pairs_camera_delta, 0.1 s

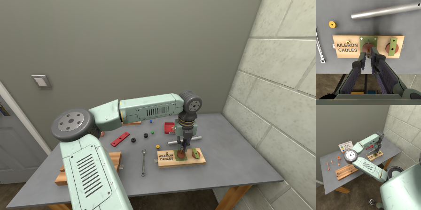R 116 197 546, 0 86 51, 100 -4 7, 13. Base. Camera 548, 0 -86 -51

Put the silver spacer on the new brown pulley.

position x=+0 y=+5 z=+3 grip=-4
